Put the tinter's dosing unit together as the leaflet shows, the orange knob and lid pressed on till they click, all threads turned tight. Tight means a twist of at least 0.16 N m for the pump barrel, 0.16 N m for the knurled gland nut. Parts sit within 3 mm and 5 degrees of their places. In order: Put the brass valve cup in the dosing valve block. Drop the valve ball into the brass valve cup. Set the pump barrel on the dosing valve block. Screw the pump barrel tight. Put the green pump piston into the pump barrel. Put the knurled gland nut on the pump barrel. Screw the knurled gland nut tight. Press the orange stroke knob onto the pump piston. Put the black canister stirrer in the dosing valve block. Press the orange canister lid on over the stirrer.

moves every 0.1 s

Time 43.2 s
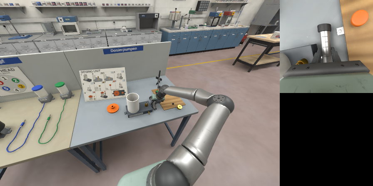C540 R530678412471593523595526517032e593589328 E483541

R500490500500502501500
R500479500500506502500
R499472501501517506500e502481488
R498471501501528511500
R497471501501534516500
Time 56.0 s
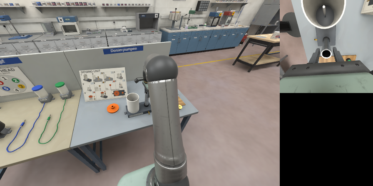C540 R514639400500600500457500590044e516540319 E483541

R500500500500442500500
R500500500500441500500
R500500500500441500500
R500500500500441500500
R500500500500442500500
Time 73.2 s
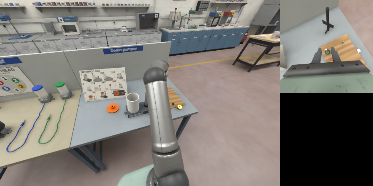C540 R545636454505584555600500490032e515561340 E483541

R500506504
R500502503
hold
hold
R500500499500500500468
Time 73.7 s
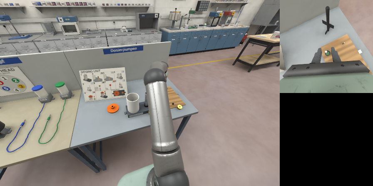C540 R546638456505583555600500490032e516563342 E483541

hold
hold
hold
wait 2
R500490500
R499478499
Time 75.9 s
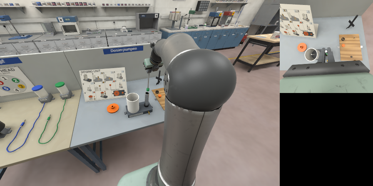C540 R514588403481583552594499535007e522525283 E483541

R497509495
hold
R500501500
hold
R500500500
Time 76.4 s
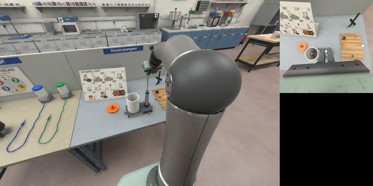C540 R513591402481583552594500535007e522525282 E483541

hold
R500501500
R500503501
R500505501499500500500
R500506500
R500508500
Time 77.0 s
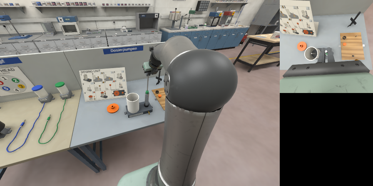C540 R513593402481584551594500535007e522525283 E483541

R500511499
R500518500
R500525500
R500533500
R501536500
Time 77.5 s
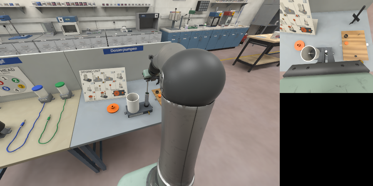C540 R513604402481584551594500535007e520526286 E483541

R500536500
R500534500
R500527500
R500520500
R500513499
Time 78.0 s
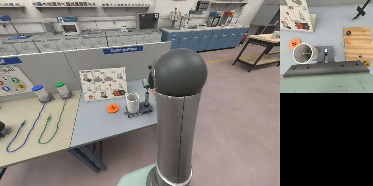C540 R513622402481584551594500535007e518528293 E483541

R501509500
hold
R500501500
hold
hold
R500500500500500500523
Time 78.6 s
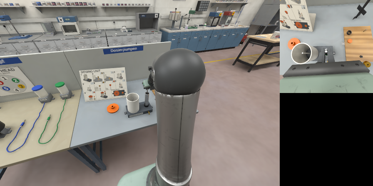C540 R513623402481584551594500535007e518528294 E483541

hold
hold
hold
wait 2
R502491495
R504481490500500500536
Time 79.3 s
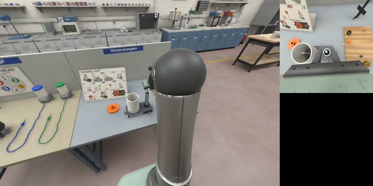C540 R513622401481584551594500535030e518528292 E483541

R508479488500499500500
R513484491500497498500
R522493495501492494500
R531500497502485490500
R537508499502475485500
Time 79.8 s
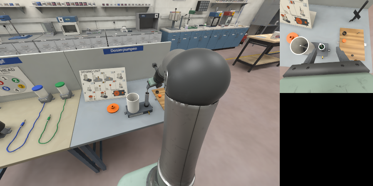C540 R523615397482584551588491546066e523526287 E483541

R540512500502467480500
R541514501503462477500
R540516501503460477500
R539518500503460478500
R538520500503460479500
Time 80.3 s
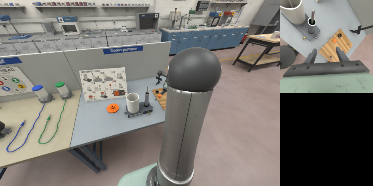C540 R545623397484589543528462588066e527529297 E483541

R538522500502459480500
R537523501502459480500
R535525501502459481500
R534526500501459482500
R534527500501458483500
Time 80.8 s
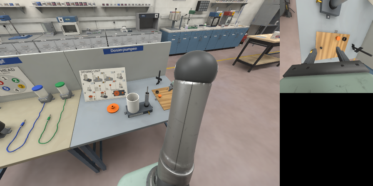C540 R565637397487593535446464576066e536534310 E483541

R533528500501457483500
R532529500501457484500
R531530501501458485500
R529530501500459486500
R527529501500462487500
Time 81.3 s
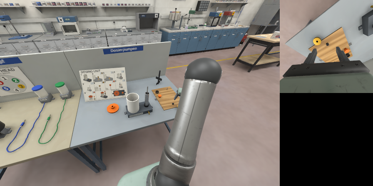C540 R582653398490596526401487509066e549543320 E483541

R523529501500470490500
R518529501500479494500
R510525502500488497500
R506518502500495498500
R502510501500498499500
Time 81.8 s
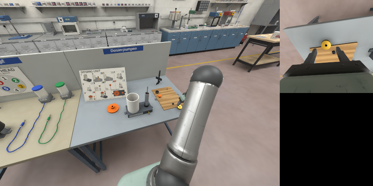C540 R591667399491597523403498474066e558552326 E483541

hold
R500500499
hold
hold
hold
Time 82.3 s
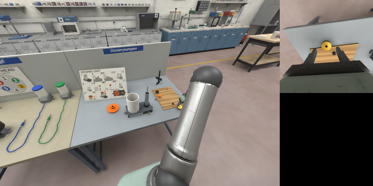C540 R591667399492597523404498474066e559552326 E483541

R499509502
R498517504
R498521506
R498520505
R498517504
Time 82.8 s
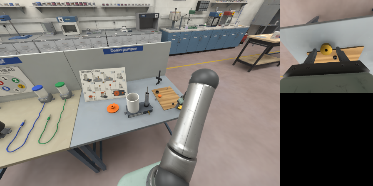C540 R590677401492597523404498474066e561557330 E483541

R499512503
R499507502
R500504501
hold
R500500500
R500500500500500499460
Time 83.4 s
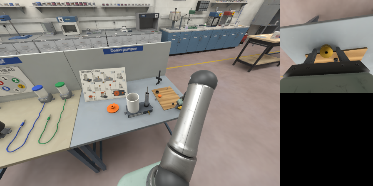C540 R590680402492597523404498474066e562560332 E483541

R500500500500500499460
R500500500500500500460
R500500500499500501490
R500500500499500500490
R499500500500500500490
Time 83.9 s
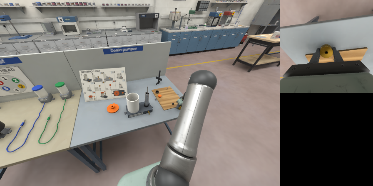C540 R590679402492597522404498474041e561560332 E483541

hold
R500500500
hold
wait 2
R499490500
R497480500500499499500
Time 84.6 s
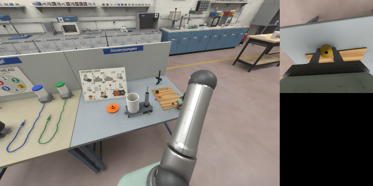C540 R589679401492597522404498474041e561559332 E483541

R490471500500494498500
R482466500500488497500
R474461500500477495500
R466459499500466492500
R462459499500459491500
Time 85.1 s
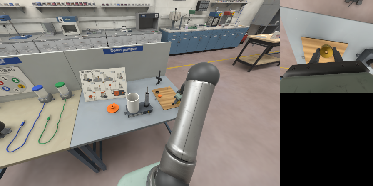C540 R578659401493598520418506443041e552547324 E483541

R462459500499456491500
R462459500499455491500
R461459500499454491500
R461459499499455492500
R462459500499455493500
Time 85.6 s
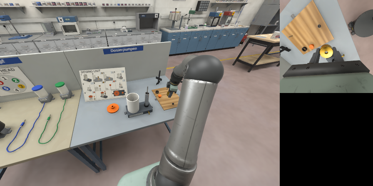C540 R557637401495599514492513401041e544538314 E483541

R462458500499454494500
R461459499498454494500
R461459499498455495500
R461459500498455495500
R462460500498455496500
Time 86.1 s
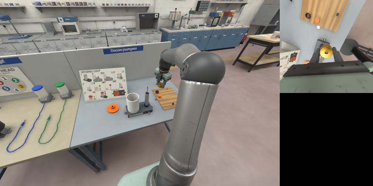C540 R535614401498600507572507431041e539534308 E483541

R463462500497456497500
R466466500497460497500
R469473500498466498500
R474483499499474499500
R479492499499480500500
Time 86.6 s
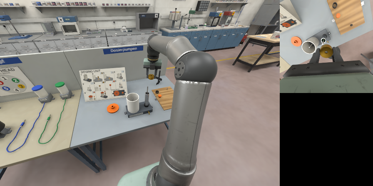C540 R517597400500600502600501493041e535535310 E483541

R486505500499484500500
R493517501499486499500
R498526500499487499500e512506509
R499530500499489500500e523510511
R501526500499493500500e520509509
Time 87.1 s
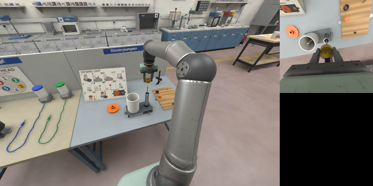C540 R513607400500600500598500520041e540538314 E483541

R500519500500496500500e510505505
R499513499
R500510499
R500505500
hold
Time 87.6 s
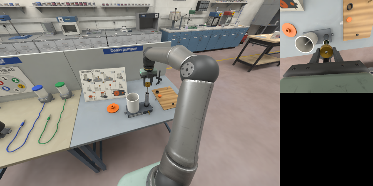C540 R513614400500600500597500524041e543539316 E483541

hold
R501503500
R501507500
R500509500500500501500
R500509500
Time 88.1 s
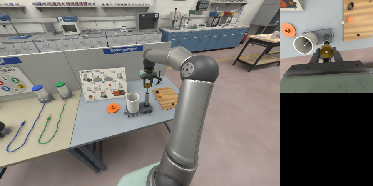C540 R513617400500600500597500524041e543540316 E483541

R500507500
R500506500
R500507500
R500510500
R500518500
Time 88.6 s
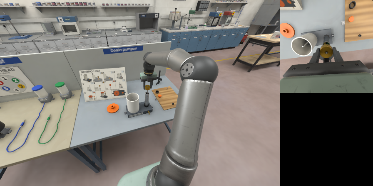C540 R514622400499600500597501524041e544540318 E483541

R500525500
R500525500
R500521500
R499515499
R500510500
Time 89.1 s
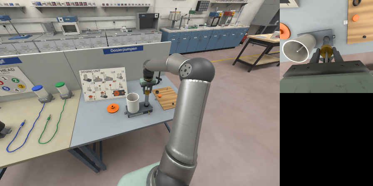C540 R513633400500600500597500524041e545543321 E483541

R500505500
hold
hold
R500501500500512500500
R500501500500527500500
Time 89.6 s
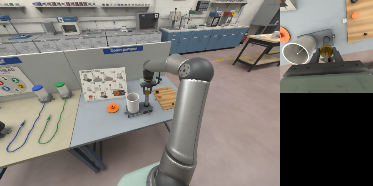C540 R514634400500600500599500511041e544543321 E483541

R499501500500542500500
R499501500500553500500
R499501500500558500500
R500501500500558500500
R500501500500558500500
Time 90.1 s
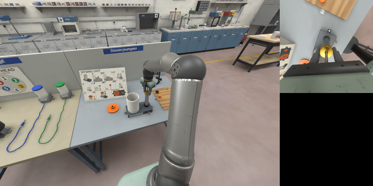C540 R514635400500600500561500421041e537541320 E483541

R500501500500559500500
R500501500500559501500
R500501500500559501500
R500501500500558500500
R500501500500559500500
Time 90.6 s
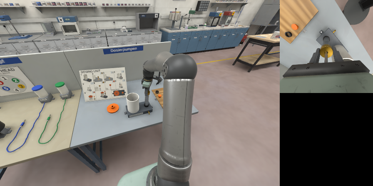C540 R513635400500600500456500410041e529539319 E483541

R500501500500559500500
R500501500500559500500
R500501500500559500500
R500501500500558500500
R500501499500558501500
